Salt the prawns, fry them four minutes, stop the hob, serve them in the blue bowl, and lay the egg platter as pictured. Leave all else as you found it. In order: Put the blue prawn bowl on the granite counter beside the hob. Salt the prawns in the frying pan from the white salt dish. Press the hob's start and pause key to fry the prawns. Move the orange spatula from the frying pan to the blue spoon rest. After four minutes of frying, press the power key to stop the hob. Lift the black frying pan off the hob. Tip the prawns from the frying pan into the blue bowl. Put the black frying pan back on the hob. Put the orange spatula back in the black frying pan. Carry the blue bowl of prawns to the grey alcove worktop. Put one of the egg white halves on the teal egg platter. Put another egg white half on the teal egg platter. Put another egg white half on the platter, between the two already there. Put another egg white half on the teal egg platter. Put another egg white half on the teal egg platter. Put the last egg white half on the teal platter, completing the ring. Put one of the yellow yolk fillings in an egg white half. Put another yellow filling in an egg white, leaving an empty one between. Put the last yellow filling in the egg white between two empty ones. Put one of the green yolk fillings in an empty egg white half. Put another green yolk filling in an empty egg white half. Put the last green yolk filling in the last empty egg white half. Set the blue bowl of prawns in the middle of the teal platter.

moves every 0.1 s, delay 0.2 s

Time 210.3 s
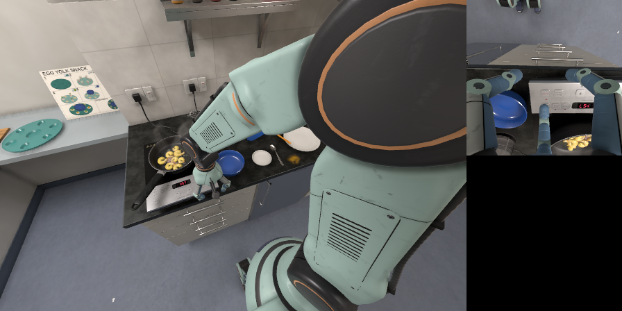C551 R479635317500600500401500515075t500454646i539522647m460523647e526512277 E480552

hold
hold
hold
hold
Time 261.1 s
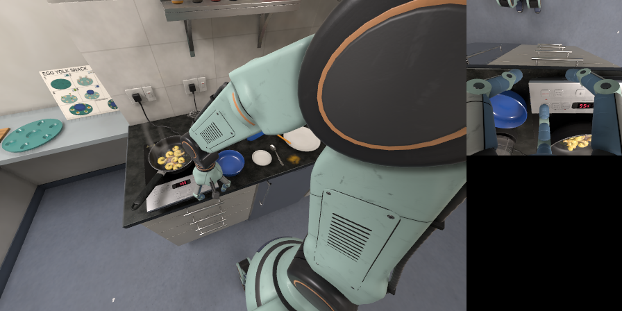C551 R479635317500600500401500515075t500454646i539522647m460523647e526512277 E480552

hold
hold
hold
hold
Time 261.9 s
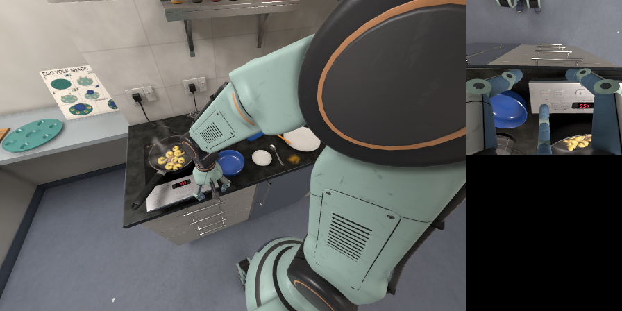C551 R479635317500600500401500515075t500454646i539522647m460523647e526512277 E480552

hold
hold
hold
hold
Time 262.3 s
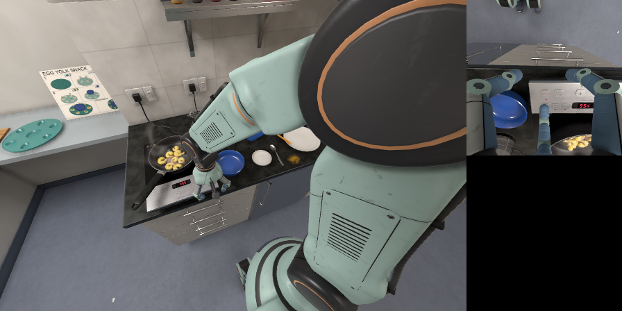C551 R479635317500600500401500515075t500454646i539522647m460523647e526512277 E480552

hold
hold
hold
hold
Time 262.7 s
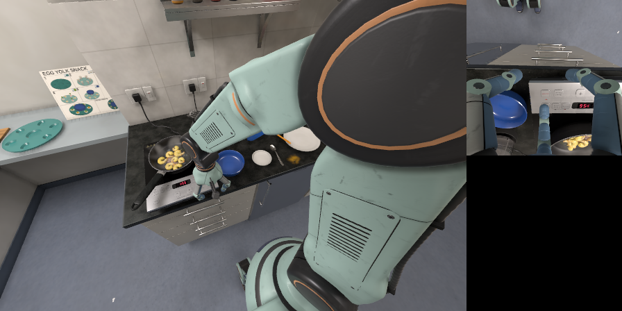C551 R479635317500600500401500515075t500454646i539522647m460523647e526512277 E480552

hold
hold
hold
hold
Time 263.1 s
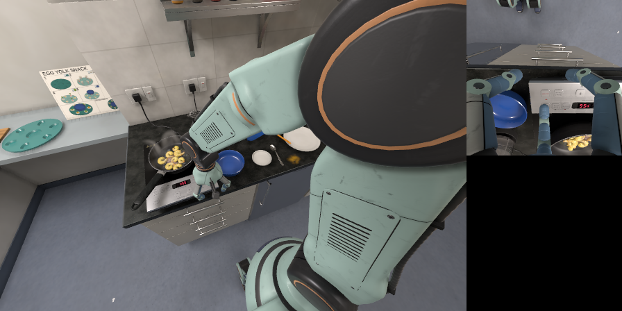C551 R479635317500600500401500515075t500454646i539522647m460523647e526512277 E480552

hold
hold
hold
hold
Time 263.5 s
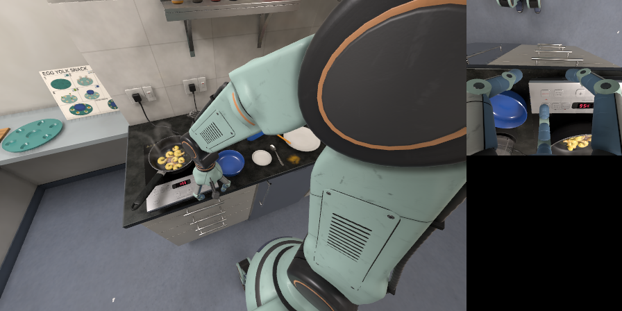C551 R479635317500600500401500515075t500454646i539522647m460523647e526512277 E480552

hold
hold
hold
hold
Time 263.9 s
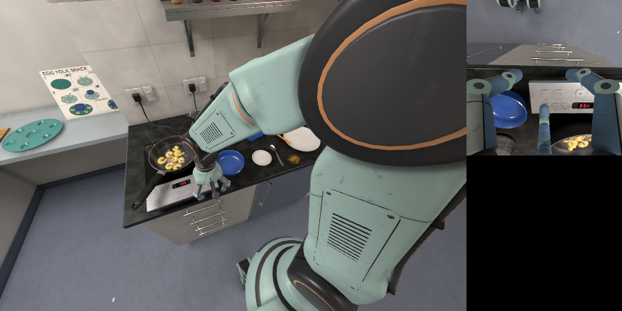C551 R479635317500600500401500515075t500454646i539522647m460523647e526512277 E480552

hold
hold
hold
hold
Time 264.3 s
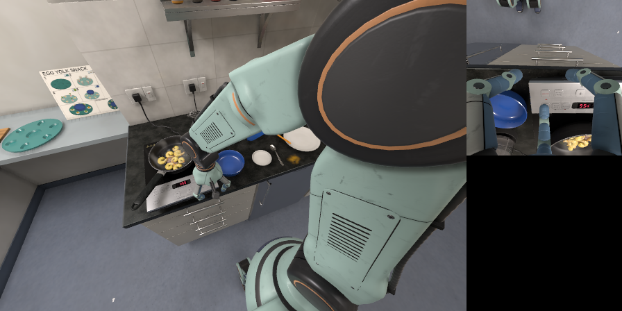C551 R479635317500600500401500515075t500454646i539522647m460523647e526512277 E480552

hold
hold
hold
hold
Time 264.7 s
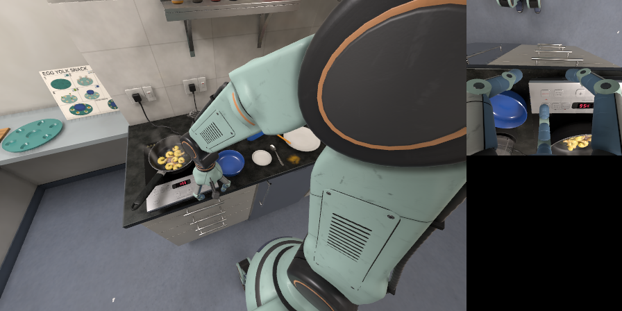C551 R479635317500600500401500515075t500454646i539522647m460523647e526512277 E480552

hold
hold
hold
hold
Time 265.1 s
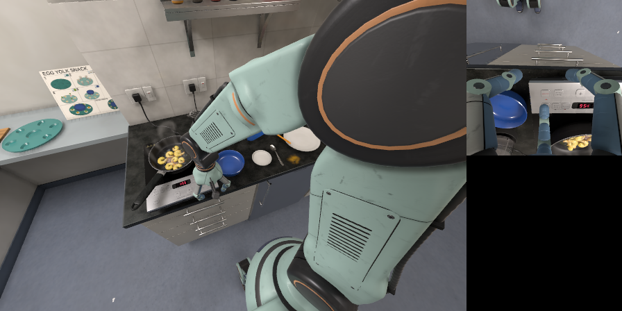C551 R479635317500600500401500515075t500454646i539522647m460523647e526512277 E480552

hold
hold
hold
hold
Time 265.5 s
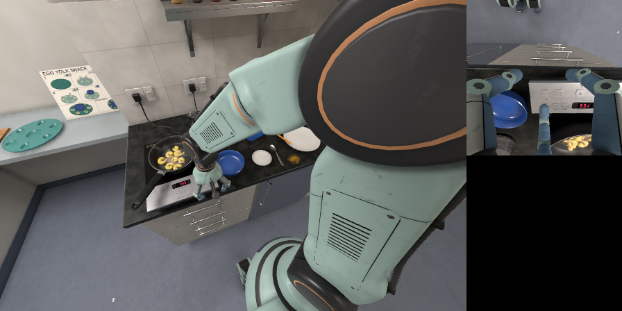C551 R479635317500600500401500515075t500454646i539522647m460523647e526512277 E480552

hold
hold
hold
hold
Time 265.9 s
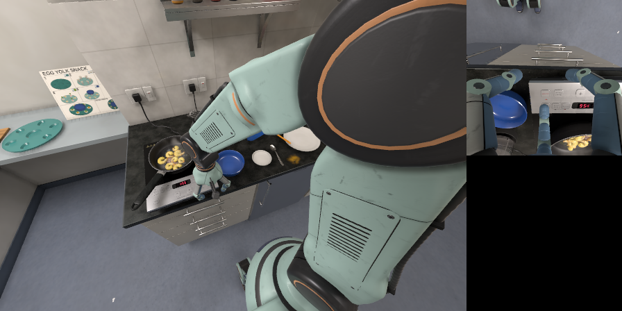C551 R479635317500600500401500515075t500454646i539522647m460523647e526512277 E480552

hold
hold
hold
hold
